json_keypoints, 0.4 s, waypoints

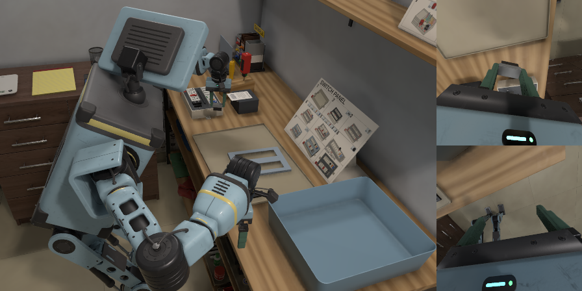R 401 -335 193, 0 0 -100, 0 -100 0, 110. L 447 454 147, 0 1 -100, -98 22 0, 44. Base. Camera 216 -1066 1027, 13 80 -59, 99 -13 4
{"right": {"points": [401.2, -335.0, 313.2, 400.8, -269.5, 193.5, 400.6, -399.5, 193.0]}, "left": {"points": [447.4, 452.9, 267.0, 416.2, 460.6, 147.0, 478.5, 446.5, 146.9]}, "base": [0.0, 0.0, 0.000]}

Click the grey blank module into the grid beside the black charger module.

{"right": {"points": [401.1, -335.0, 313.1, 400.8, -269.6, 193.3, 400.6, -399.6, 192.9]}, "left": {"points": [376.5, 591.5, 257.7, 349.6, 589.0, 137.7, 402.9, 596.9, 137.7]}}
